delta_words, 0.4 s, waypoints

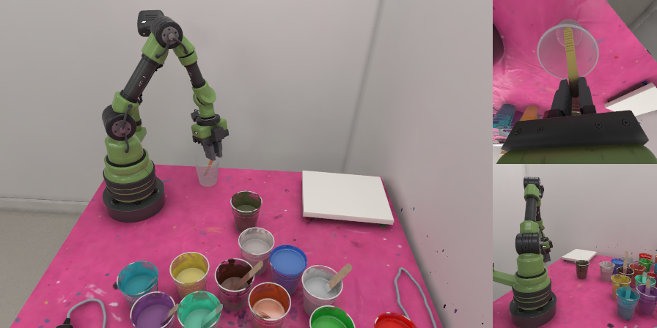R -87 599 894, 12 98 -14, 75 0 66, 15. Camera 728, 1 58 81, 100 -2 0

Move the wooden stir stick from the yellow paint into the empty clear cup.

R down 9 open 23
